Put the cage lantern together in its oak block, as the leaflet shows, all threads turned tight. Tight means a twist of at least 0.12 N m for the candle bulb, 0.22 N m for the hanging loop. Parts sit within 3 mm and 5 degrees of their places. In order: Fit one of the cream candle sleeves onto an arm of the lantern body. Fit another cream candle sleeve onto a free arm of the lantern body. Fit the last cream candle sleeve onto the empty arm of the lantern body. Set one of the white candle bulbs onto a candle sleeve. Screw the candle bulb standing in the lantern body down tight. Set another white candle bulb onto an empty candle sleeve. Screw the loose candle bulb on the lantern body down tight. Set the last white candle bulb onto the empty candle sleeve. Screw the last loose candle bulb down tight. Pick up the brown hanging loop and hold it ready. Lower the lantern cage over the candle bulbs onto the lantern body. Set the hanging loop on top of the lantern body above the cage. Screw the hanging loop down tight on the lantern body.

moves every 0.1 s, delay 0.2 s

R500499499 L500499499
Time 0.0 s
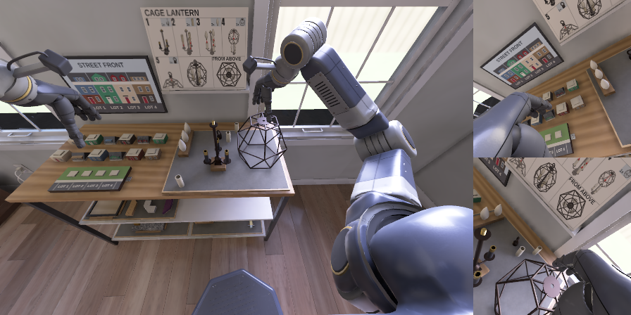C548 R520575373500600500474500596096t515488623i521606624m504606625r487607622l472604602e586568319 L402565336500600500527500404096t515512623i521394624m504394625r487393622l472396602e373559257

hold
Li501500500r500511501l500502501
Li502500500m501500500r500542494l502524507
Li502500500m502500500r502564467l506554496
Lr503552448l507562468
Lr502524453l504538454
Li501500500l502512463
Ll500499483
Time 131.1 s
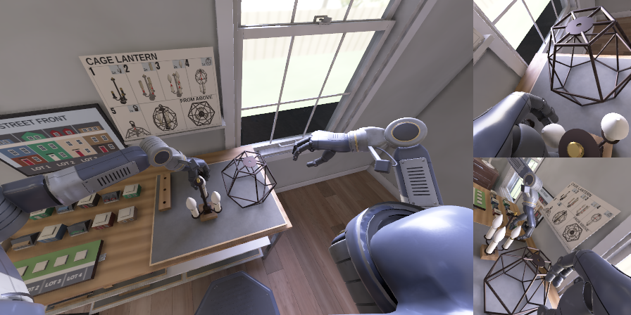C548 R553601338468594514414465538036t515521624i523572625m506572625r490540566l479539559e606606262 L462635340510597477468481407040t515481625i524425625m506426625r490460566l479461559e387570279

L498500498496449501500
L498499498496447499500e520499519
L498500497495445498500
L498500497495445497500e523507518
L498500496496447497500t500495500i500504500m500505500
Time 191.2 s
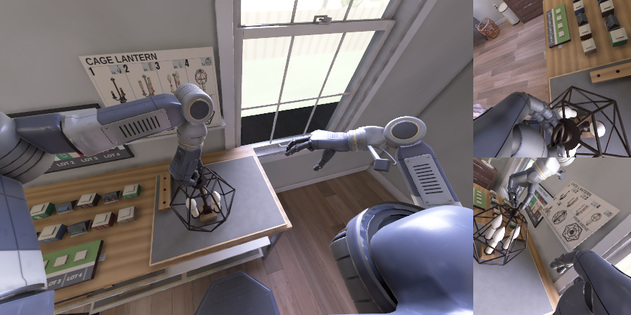C548 R553601338468594514414466539093t515493624i524601626m507601626r490540566l478539560e611597258 L466603326526594523571466561023t515472624i524435626m506434625r490460566l479461560e408544293

L499499499500498500500
L500496498500488500500
L501493497500476500500t500497499
L503488498501461500500e502496500
L504484499501449499500i500499500e501492498
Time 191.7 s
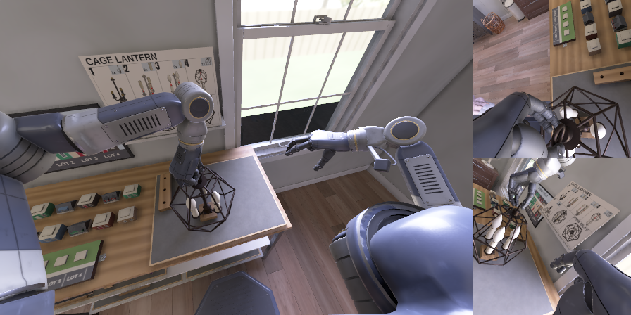C548 R553601338469594514414466539093t515493624i524601626m507601626r490540566l478539560e611597258 L466602326521594527559466573021t515471624i524436625m506434625r490460566l479461560e409544293

L504484499500443499500t500500501e498491496
L503488500500442499500t500502501e495493495
L502493502501442500500e492494493
L501497502501442500500e490494492
L501498502500443500500
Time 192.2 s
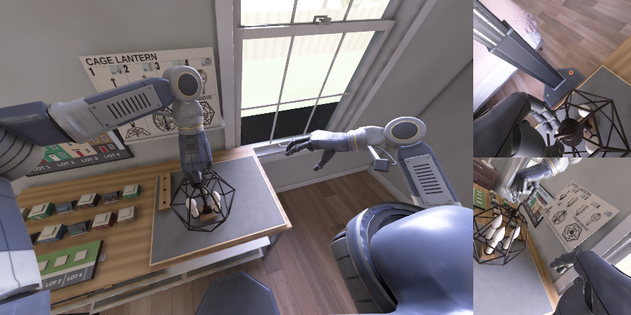C548 R553601338468594514414466539093t515493624i524601626m507601626r490540566l478539560e611597259 L467595327488594532467465588021t515471624i524435625m506434625r490460566l479461560e407540291

L500499503500443500500
L499500503501442500500e484501489
L498500503501442499500e483504489
L497499502501442499500e484505489
L496499502500442500500
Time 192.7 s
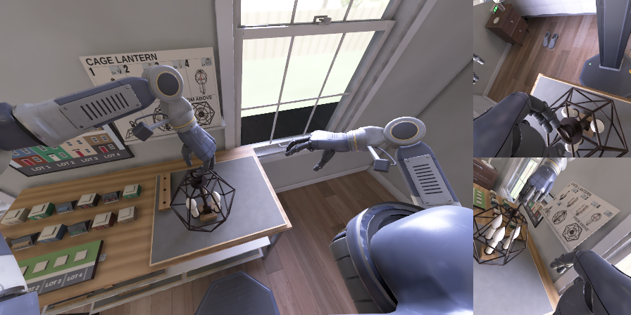C548 R553601338468594514414466539093t515493624i524601626m507601626r490540566l478539560e611597258 L466595328465594501406465501022t515471624i524435625m506434625r490460566l479461560e399539285

L496502501500443500500e491497491
L496505500501445500500e491503494
L496509499501450499500e494508498
L496513499500456499500e497506500
L497514499500473500500e500505502
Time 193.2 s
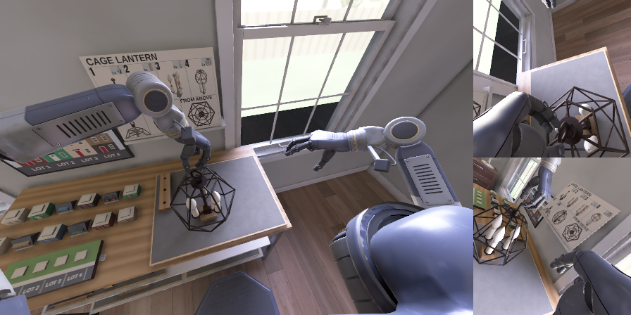C548 R553601339468594514414466539093t515493624i524601626m507601626r490540566l478539560e611597259 L465598328481594472448466422022t515471624i524435625m506434625r490460566l479461560e394539281

L499514499500493500500e501506503
L502510498500512500500
L502504498500527500500
L502501498500541500500e499519506
L503500497500552500500
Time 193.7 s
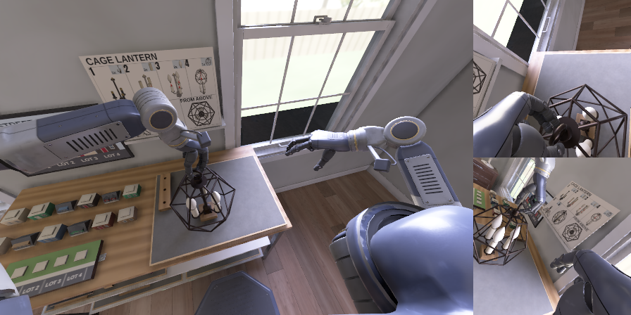C548 R553601339468594514414466539093t515493624i524601626m507601626r490540566l478539560e611597259 L465603328479594472445465424022t515471624i524435625m506434625r490460566l479461560e393544283

L503499496500556500500e506522511
L503500495500557500500e510517512
L502500495500558500500e513513513
L501499494500558500500e516510514
L500499494500558500500e516503512
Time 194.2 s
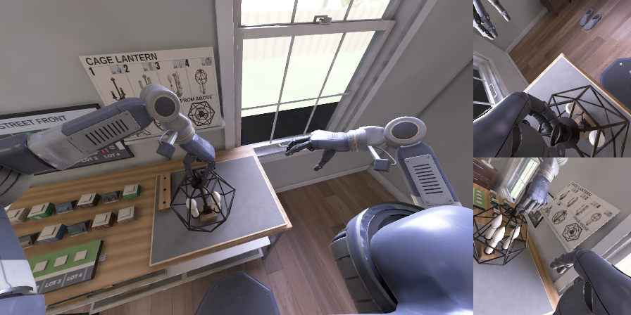C548 R553601338469594514414466539093t515493624i524601626m507601626r490540566l478539560e611598258 L466604328466594507408465518023t515472624i524434625m506434625r490460566l479461560e397554288

L499499494500558500500t499499500e516500511
L497499495500558500500e515501510
L497500495500558500500e516500510
L496500495500558501500i500501500e514485506
L495499496500557501500t499498499e512472502
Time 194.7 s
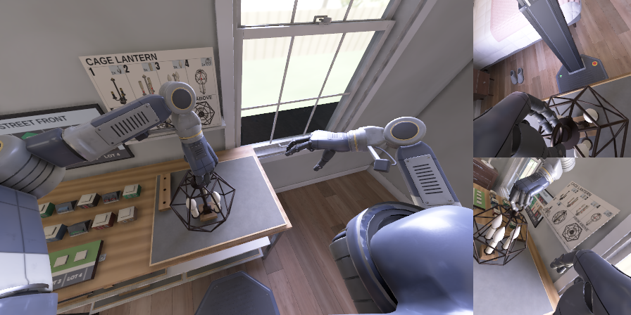C548 R553601338469594514414466539093t515493624i524601626m507601626r490540566l478539560e611597258 L467604327490594533473465590024t515473625i524434625m506434625r490460566l479461560e405555294

L495499497499557500500e510470499
L495499498499557500500e507481499
L495499498500550500500t499497500e502493499
L496500498500540500500i500502500e501498500
L497500499500524500500
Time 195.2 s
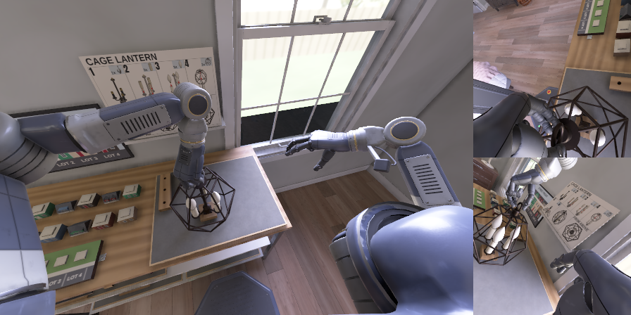C548 R553601338468594514414466539093t515493624i524601626m507601626r490540566l478539560e611597258 L466603326520594528556466575023t515473624i524434626m506434625r490460566l479461560e408544293

L499499499500509500500t499497499i500502499
hold
hold
L500496498500487500500
L501491498500473500500t498497499e502497500
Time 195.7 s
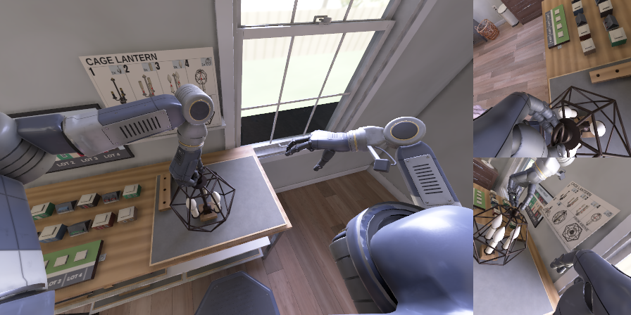C548 R553601338469594514414466539093t515493624i524601626m507601626r490540566l478539560e611597258 L466603326525594522571466562022t515472624i524435625m506434625r490460566l479461560e408544293

L502486498501459500500i500501500e502494499
L503484499501448500500i500499501e500493498
L504485500501443499500t501501501e497493496
L503489501500442499500t501502501i500499500e495493495
L502493501500442500500e492494493
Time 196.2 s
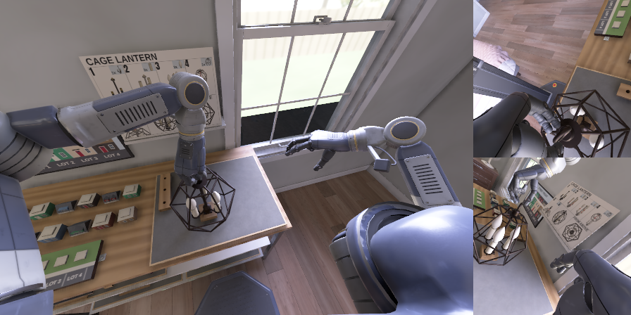C548 R553601338468594514414466539093t515493624i524601626m507601626r490540566l478539560e611597259 L467596327498594535495465594020t514470624i524435626m506434625r490460566l479461560e408541292

L502496502500442500500t501501500e490493491
L501499503501442500500e487494489
L500500503501442500500e485500490
L499500502501443499500e483504490
L498499502501443499500e484502489
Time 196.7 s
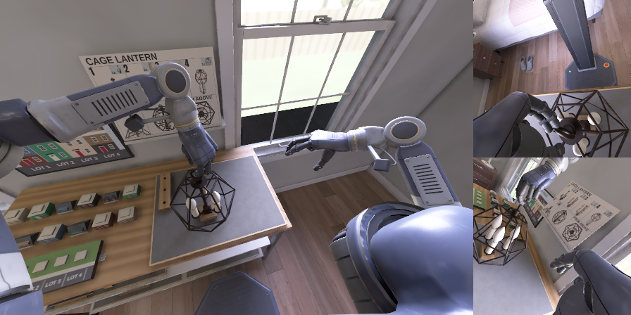C548 R553601338468594514414466539093t515493624i524601626m507601626r490540566l478539560e611597259 L467595328470594518419465548022t515471624i524435625m506434625r490460566l479461560e403538288

L497499502500442500500e485502489
L496500502500442500500
L496502502501443500500e490497490
L496505500501445500500e491504494
L496510499500450499500e493509498
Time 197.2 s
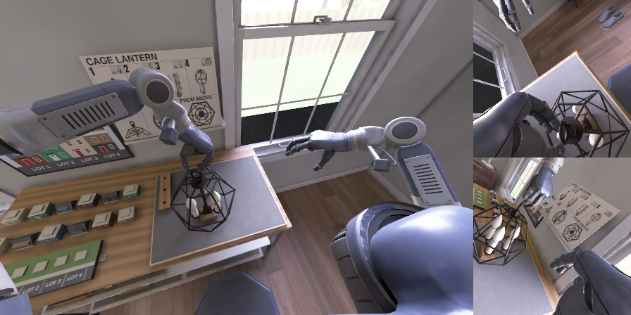C548 R553601338468594514414466539093t515493624i524601626m507601626r490540566l478539560e611597258 L465596329470594483420465451022t515471624i524435625m506434625r490460566l479461560e396538282

L496514499500457499500e497507500
L497514499500475500500
L499513499500495500500
L502509498500514500500
L502504498500529500500
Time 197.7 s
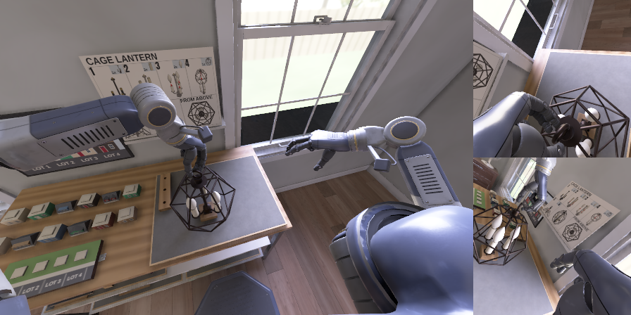C548 R553601339468594514414466539093t515493624i524601626m507601626r490540566l478539560e611597259 L465602329485594469460466415022t515471624i524435625m506434625r490460566l479461560e394541282

L503501498500542500500e499519506
L503500497500552500500
L503499496500556500500e507519511
L502500496500558500500e510516512
L502499495500558500500e513514513
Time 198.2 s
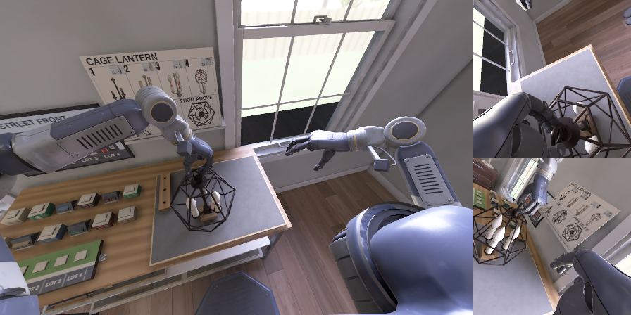C548 R553601338469594514414466539093t515493624i524601626m507601626r490540566l478539560e611597258 L466603328466594492409465479023t516472624i524434625m506434625r490460566l479461560e395551286

L501499494500558500500t499500500e515510513
L500500494500558500500e516503512
L499500494500558500500t498499500e516500511
L497499494500558500500e515501510
L496499495500558500500e516499510
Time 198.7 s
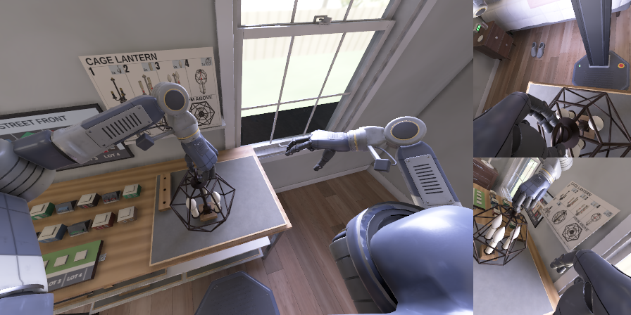C548 R553601338469594514414466539093t515493624i524601626m507601626r490540566l478539560e611597258 L467604327475594524432465564023t516473625i524434625m506434625r490460566l479461560e402555292

L496500496500558501500e513483505
L496500496500557501500t499498499i500501500e511471501
L495499497500557500500e510471499
L495499498499557500500e506483499
L495499498499549500500e503494500
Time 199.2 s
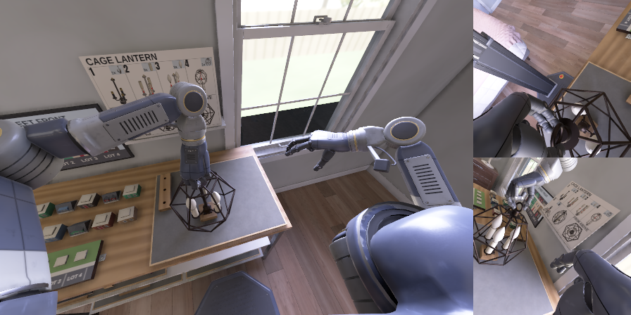C548 R553601338468594514414466539093t515493624i524601626m507601626r490540566l478539560e610597258 L466604326512594532535465587023t515472624i524434625m506434625r490460566l479461560e408546294

L496499499500538500500e500497499
L497499499500523500500i500502500
Lt499497500
hold
hold
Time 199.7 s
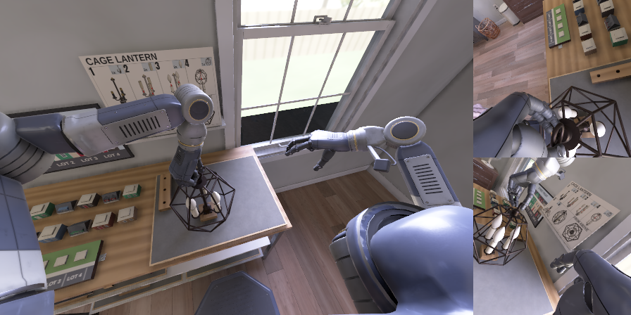C548 R553601338468594514414466539093t515493624i524601626m507601626r490540566l478539560e611597258 L466603326526594522571466562023t515472624i524435626m506434625r490460566l479461560e408544293

L501496498501487500500
L502492498501473500500
L503487498500459500500t500498499e501495499
L504484498500448499500i500499500e501491498
L504485500501443500500t501501500e497493496
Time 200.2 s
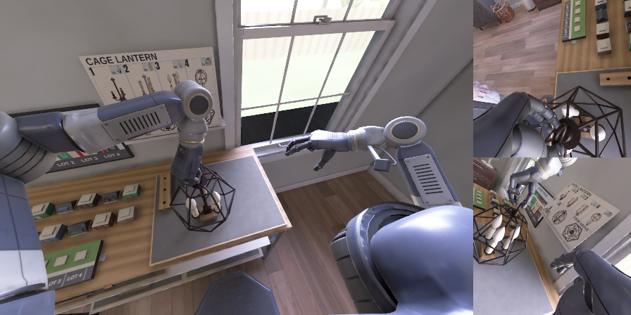C548 R553601338469594514414466539093t515493624i524601626m507601626r490540566l478539560e611597258 L466600326515594530544466583020t514470624i524436626m506434625r490460566l479461560e409543293

L503488501501442500500t501502501e494494494
L502493501500442499500e491493492
L501497502500442499500t500501500e489491490
L500499503501442500500e487497491
L500499503501443500500
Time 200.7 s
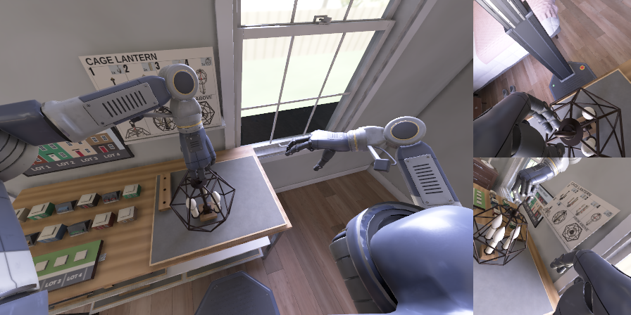C548 R553601338468594514414466539093t515493624i524601626m507601626r490540566l478539560e611597258 L467595328477594526439465571022t515471625i524435626m506434625r490460566l479461560e406539290

L500499502500443499500e484503490
L498499502500442499500e484502489
L497500502501442500500e485503489
L496500502501442500500
L496502501500443500500e490497490
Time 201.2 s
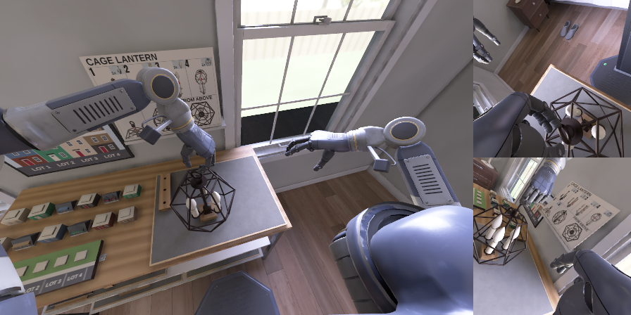C548 R553601338468594514414466539093t515493624i524601626m507601626r490540566l478539560e611598258 L466595328465594496407465489022t515472624i524435626m506434625r490460566l479461560e398539284

L496505500500445500500e492504495
L496510500500450499500e494510499
L496513500501457499500e497506500
L498514499501475500500
L500513498500495500500
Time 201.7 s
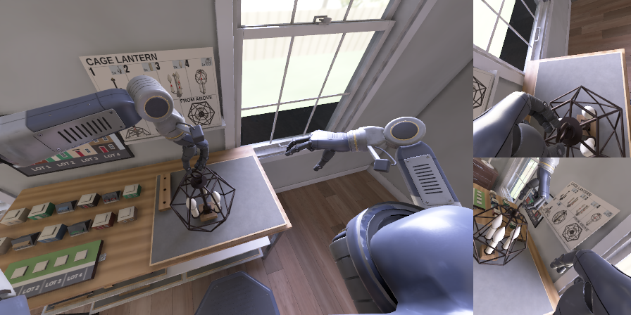C548 R553601339468594514414466539093t515493624i524601626m507601626r490540566l478539560e611598259 L465599329484594470456466417022t515472624i524435626m506434625r490460566l479461560e394540281

L501509498500514500500
L501505498500529500500
L502501498500542500500e500518506
L503500497500552500500
L503499496500557500500e508520512
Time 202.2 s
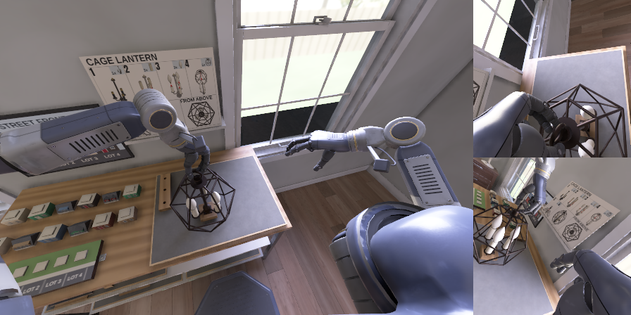C548 R553601339469594514414466539093t515493624i524601626m507601626r490540566l478539560e611598258 L465604328475594477432466436022t515472624i524435626m506434625r490460566l479461560e393547283

L503499495500558500500e511517513
L502499495500558500500e514515514
L501500494500558500500e516510514
L500500494500558500500e516502512
L499499494500558501500e518499512
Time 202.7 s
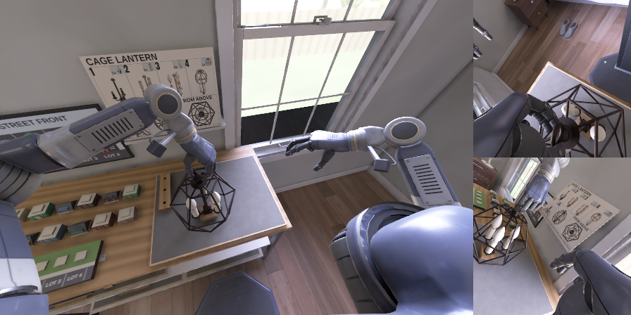C548 R553601338469594514414466539093t515493624i524601626m507601626r490540566l478539560e611598258 L467604328469594515415466539023t515473624i524434626m506434625r490460566l479461560e399556290

L498499494500558501500e517501511
L497499495500557500500t499498500e515498509
L496499496500557500500i500501499e511483504
L495499496500558500500e511475502
L495499496500558500500e509473499
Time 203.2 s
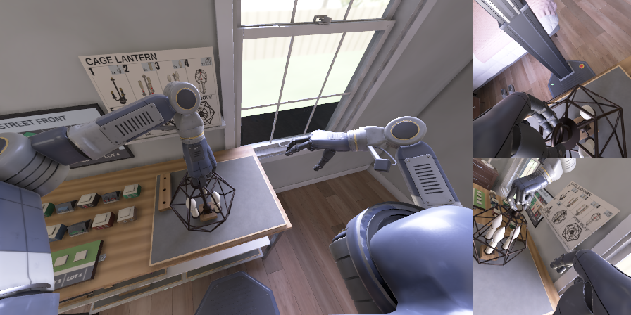C548 R553601338469594514414466539093t515493624i524601626m507601626r490540566l478539560e611598258 L467604327498594535495465594023t515472625i524434625m506434625r490460566l479461560e406552294

L495500497500557500500e507480499
L495499499499549500500t499497499i500502500e503491499
L496499499499538501500e501498500
L498500499500522500500
L499500499500508500500t498497499
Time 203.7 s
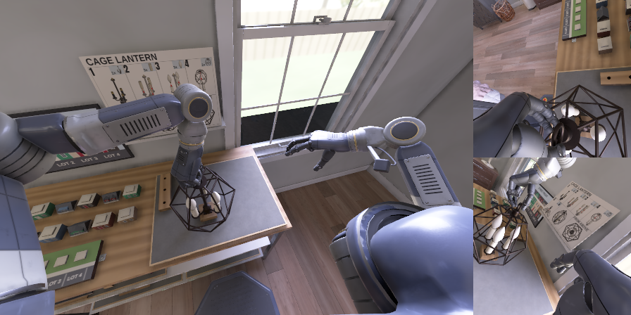C548 R553601338469594514414466539093t515493624i524601626m507601626r490540566l478539560e611598258 L466604326525594523569466564023t515472625i524434625m506434625r490460566l479461560e408544293

L499499498
hold
hold
L500496498501487500500
L501492498501473500500e502497500
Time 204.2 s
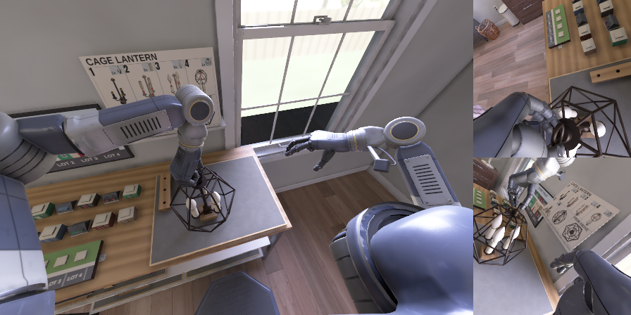C548 R553601338468594514414466539093t515493624i524601626m507601626r490540566l478539560e611598258 L466604326525594523569466563022t514472624i524435625m506434625r490460566l479461560e408544293

L503487498500459499500t500498500e502494499
L504484499500448499500i500499500e500493498
L504485500501443500500t501501501e498493497
L503488501501442500500t501502500e495493495
L502493501500442500500e492494493
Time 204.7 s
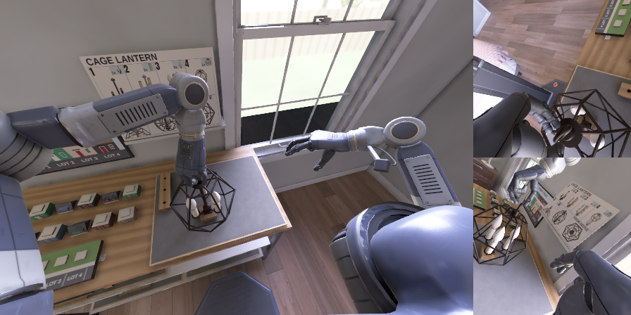C548 R553602338468594514414466539093t515493624i524601626m507601626r490540566l478539560e611598258 L467597327498594535495465594021t514470624i524435625m506434625r490460566l479461560e409541293

L501497502500443500500e490493491
L500499503501443500500
L500499503501442499500e484502490
L499499502501442499500
L498500502500442500500e485501489
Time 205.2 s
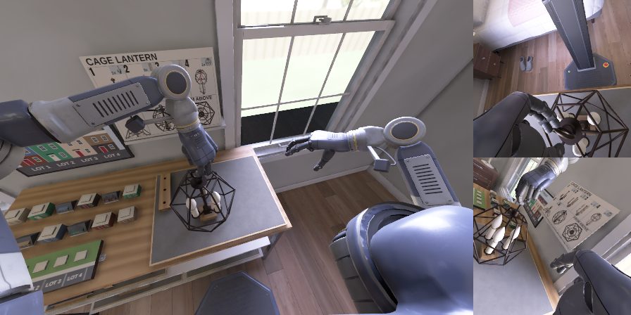C548 R553601338468594514414466539093t515493624i524601626m507601626r490540566l478539560e611597258 L467595328470594518419465548022t515472624i524435625m506434625r490460566l479461560e402539288

L497500502500442500500e485504490
L497500502501442499500
L496502501501443500500e490497490
L496505500500445500500e493503495
L496510500500450499500e494510499
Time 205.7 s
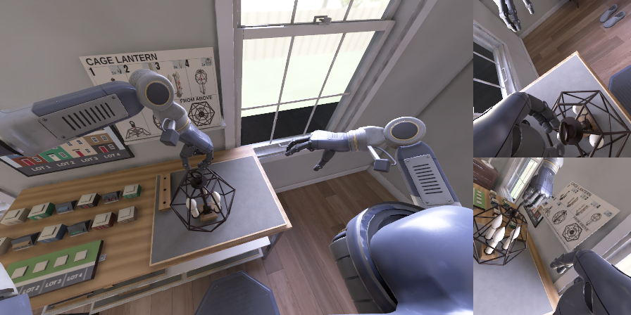C548 R553601339469594514414466539093t515493624i524601626m507601626r490540566l478539560e611598259 L465596328472594479426465443022t515472624i524435625m506434625r490460566l479461560e395538282

L496513500501457499500e497507500
L497514499500475500500
L499513498500495500500
L502509498500514500500
L502505498500529500500
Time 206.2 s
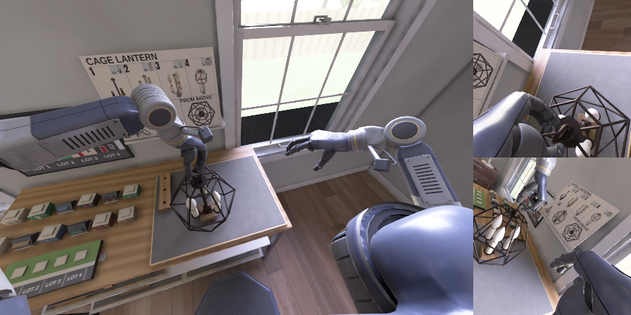C548 R553601339468594514414466539093t515493624i524601626m507601626r490540566l478539560e611597259 L465603328485594470458466416022t515472624i524435625m506434625r490460566l479461560e394541282

L503501498500543500500e500517506
L503500497500552500500
L503499496500556500500
L502499496500558500500e511517513
L501499495500558500500t499499500e512512512
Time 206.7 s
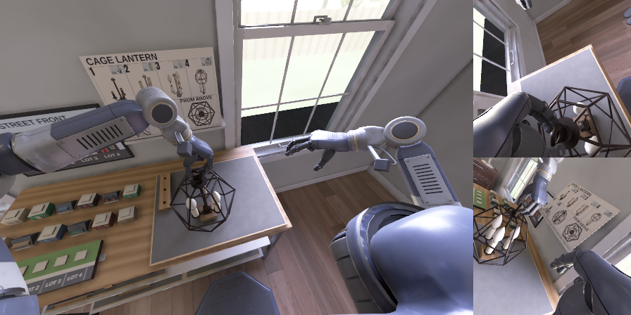C548 R553601339469594514414466539093t515493624i524601626m507601626r490540566l478539560e611597259 L466604328466594492408466479023t516472624i524434625m506434625r490460566l479461560e395552286

L501499494500558500500e515510513
L500500494500558500500i500501500e516503512
L499500494500558500500e516500511
L498499495500558500500e517499511
L497499495500558500500t498498500e515498509
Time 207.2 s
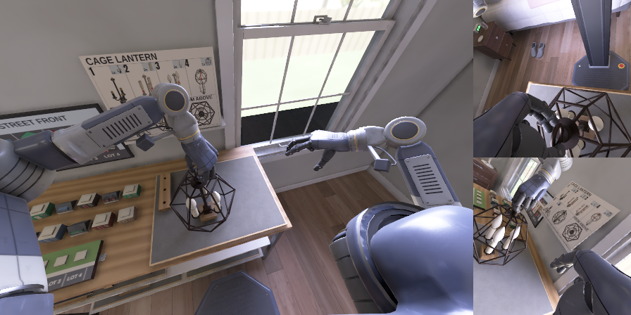C548 R553601338469594514414466539093t515493624i524601626m507601626r490540566l478539560e611597258 L467604327478594526439466571024t516473624i523434625m506434625r490460566l479461560e402555292

L496499495500558501500e513483505
L496500496500557501500i500502500e511475502
L495500497500557500500t499497500e510474500
L495499498500557500500e506480498
L495499499500549500500i501501500e503491499
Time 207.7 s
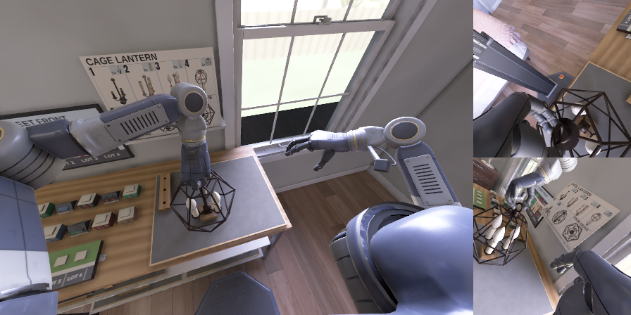C548 R553601338468594514414466539093t515493624i524601626m507601626r490540566l478539560e611598258 L466604326509594534525465590023t515472625i524435626m506434625r490460566l479461560e408547294

L496500499499538500500t499498499e501498500
L498500499499522500500t499498499
L499499499500508500500
hold
L499500498t499498499i499502499
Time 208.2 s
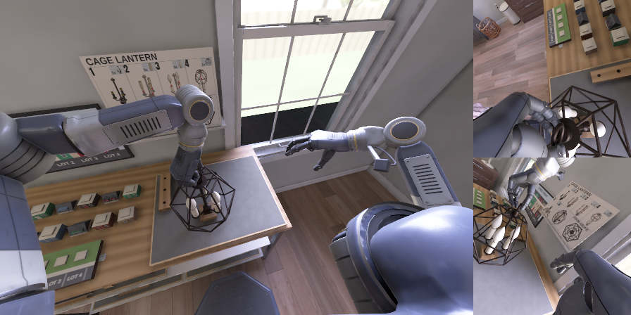C548 R553601338469594514414466539093t515493624i524601626m507601626r490540566l478539560e611597258 L466604326526594522571466562022t515472625i525434626m506434625r490460566l479461560e409544293

L499499498500499500500
L500496498500489500500
L501492498501476500500e502497500
L503488498501461500500i500500501e502494499
L504484498500449500500i500499501e501493498
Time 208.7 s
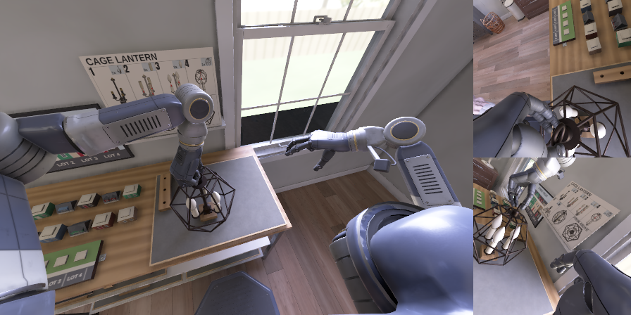C548 R553601338468594514414466539093t515493624i524601626m507601626r490540566l478539560e611597258 L466602326519594529553466577020t514470624i524436625m506434625r490460566l479461560e409544293

L504484499500443499500t501501501e498493497
L503488501501442500500e494494495
L502493502501442500500e492494493
L501497502500442499500t500501500e490493491
L501499502500442499500
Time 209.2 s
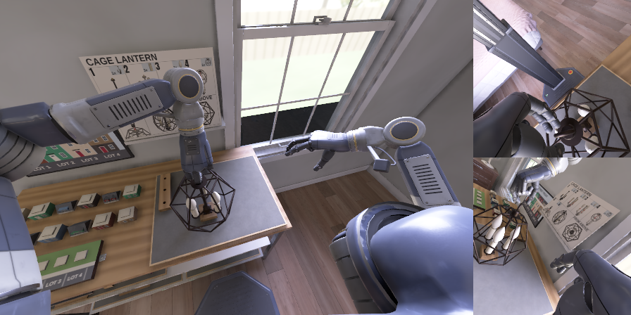C548 R553601338468594514414466539093t515493624i524601626m507601626r490540566l478539560e611598258 L467596327487594533467465588021t515471625i524435626m506434625r490460566l479461560e407540291

L500499502501443500500e485501491
L499499502501443500500
L498500503500442499500e485501489
L497500503500442499500e485505490
L497499502500443500500
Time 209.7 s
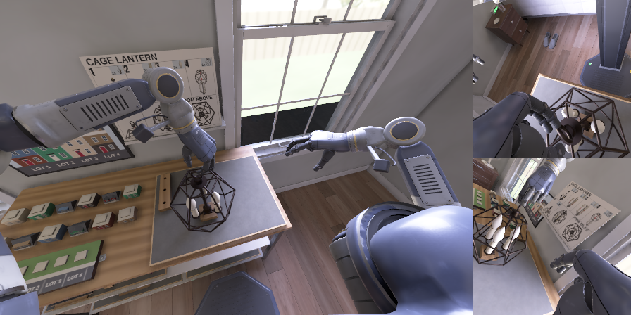C548 R553601338468594514414466539093t515493624i524601626m507601626r490540566l478539560e611598258 L466596328466594504407465512022t515472624i524435626m506434625r490460566l479461560e399538285

L496501501501443500500e491496490
L496505500501444500500e492503494
L496510499500449499500e493509498
L496513499500456499500t500497500i500504500m500503500e497506500
L497514499500474500500t500494500i500505500m500505500e499504501
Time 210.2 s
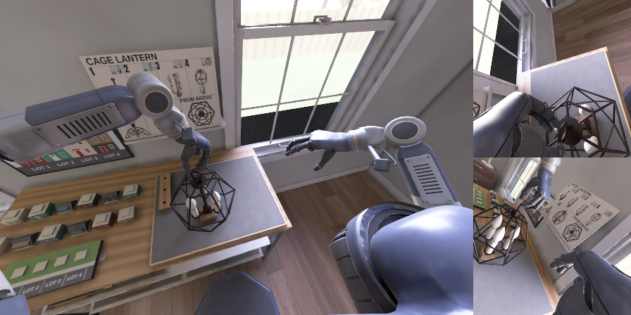C548 R553601339468594514414466539093t515493624i524601626m507601626r490540566l478539560e611597259 L465598328479594473442466426022t515472624i524435626m506434625r490460566l479461560e394539281

L499513499500493500500m500505500
L501509498500512500500t500497499i500503499m500502499
L502505498500527500500t501491497i499505498m500504498r500500498l500500498
L503502498500540500500t500499500i500501500m500501500r499500500l501500500e500517506
L503500497500550500500t500499500i500501500
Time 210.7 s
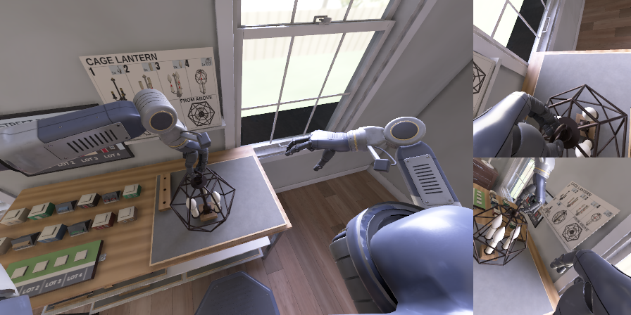C548 R553601339468594514414466539093t515493624i524601626m507601626r490540566l478539560e611598259 L465604328480594472445466424011t515466624i523441625m506440625r490460566l478461560e393545283

L503500497500554500500t500494498i500504499m500502499r500500499l500500499
L503500496500556500500t501487496i499506498m500505498r500500497l500500497e509518512
L502500495500556500500t500490497i499505498m500503498l501500497e512512512
L501500494500556500500t500494499m500501500r500500497l501499497e513511512
L500500494500556500500i500503499r500500497e517510514
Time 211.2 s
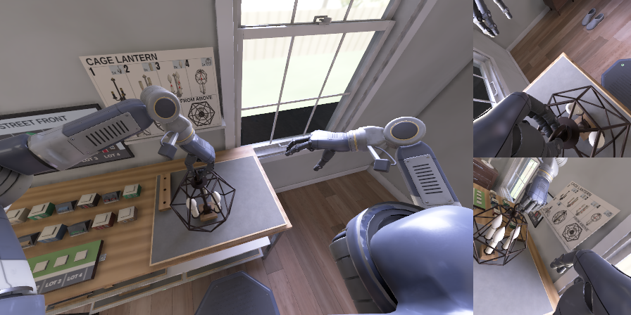C548 R553601338469594514414466539093t515493624i524601626m507601626r490540566l478539560e611597258 L466604328466594505407466514002t515462623i523444624m506444623r490460563l479461557e397554288

L500499494500556500500l500500498e516507512
L499499494500556501500t500498500i501500501r500500497l500500498e515503510
L498500494500556501500t500499500i500499501m500499501r500499498l500499498e515498509
L497500495500556500500t499501500e513485506
L496500496500556500500t499501500i500498501m500499501r500499501l500500501e510475502
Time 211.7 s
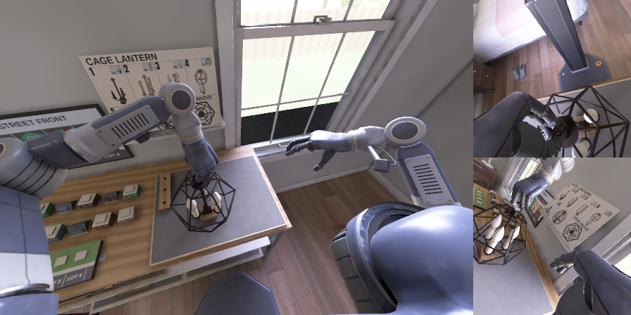C548 R553601338469594514414466539093t515493624i524601626m507601626r490540566l478539560e611597258 L467604327488594532467465588003t517462624i523446624m506443624r490460559l478460553e405556294

L496499497500549500500e508472499
L496500497500539501500t497499500m500499501r500500503l501501503e508481500
L496500498500534500500t496499499i501498500m500499500e504492500
L496500498500533500500r500500503l501500502e501498500
L496500499500530500500l500500502e502499501
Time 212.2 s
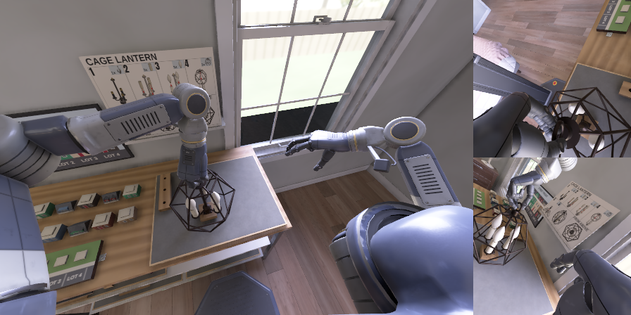C548 R553601338468594514414466539093t515493624i524601626m507601626r490540566l478539560e610597259 L466604326515594531540465585009t522468625i522445624m506442625r490459562l479461556e408546294

L496499499500526501500e501498500
L497500499501521501500t491495499i501499501
L498500500501516500500t491492498i501501500m500502499r500500499l500500499
L498500500500510500500r500500497l500500498
hold
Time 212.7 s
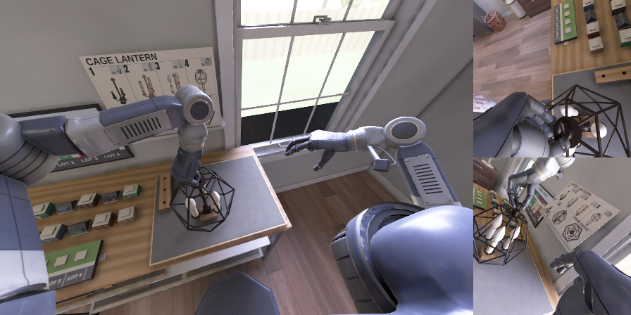C548 R553601339468594514414466539093t515493624i524601626m507601626r490540566l478539560e610597259 L466604326525594523569466563009t526468624i522445625m506442624r490459563l478461557e408546294

Lt490494499l501499498
Li501500500m500499501
L499500499501500500500t493495499
L500500499502491500500t493497500i501498501m500497501r500500501l500500501
L501500499502478500500t492503500i502492501m500493501r500500502l500501502e501498500
L501499499501466500500t491508500i502488501m500489501r500499503l501502503
